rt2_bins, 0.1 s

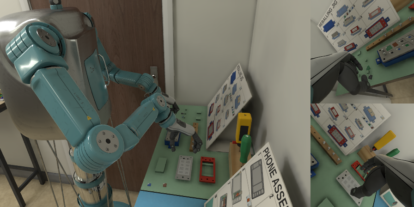R 432 -140 86, 0 0 -100, 100 -8 0, 64, tips 15 7 124, 21 86 125, 4 86 125. L 403 199 39, 2 1 -100, -100 -7 -2, 9, tips 18 -30 106, 18 -64 108, 6 -43 74. Base. Camera 328 -820 624, 1 89 -45, 100 -4 -6

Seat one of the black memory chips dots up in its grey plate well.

0 128 128 128 128 128 128 84 128 128 128 128 128 128 128 128 128 129 128 128 127 127 100 231 128 128 128 128 128 128 128 128 128 128 128 128
